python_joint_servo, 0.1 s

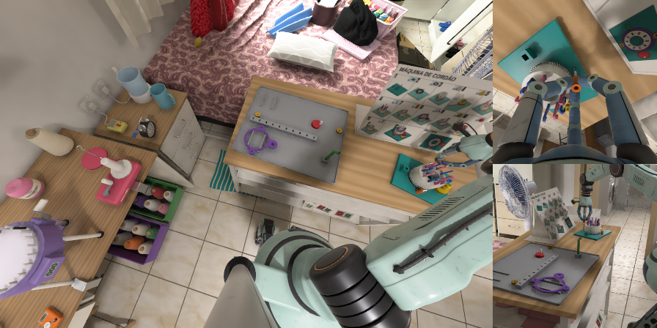R joints 43 60 48 7 66 30, 484 -470 95, 2 0 -100, 24 -97 0, 11, tips 0 -12 146, 13 7 146, -13 7 146. Torso joints 280. Base. Camera 27 224 704, 35 10 -93, 26 -96 0
arm.servo_j([0.759, 1.042, 0.839, 0.116, 1.152, 0.524])
arm.gripper.move(0.011)
arm.move_thumb(0.000, -0.012, 0.146)
arm.move_index(0.013, 0.007, 0.146)
arm.move_middle(-0.013, 0.007, 0.146)
torso.move(0.280)
base.move(0.000, 0.000, 0.000)

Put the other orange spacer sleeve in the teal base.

arm.servo_j([0.756, 1.043, 0.847, 0.115, 1.138, 0.524])
arm.gripper.move(0.000)
arm.move_thumb(0.000, -0.007, 0.144)
arm.move_index(0.005, 0.004, 0.142)
arm.move_middle(-0.005, 0.004, 0.142)
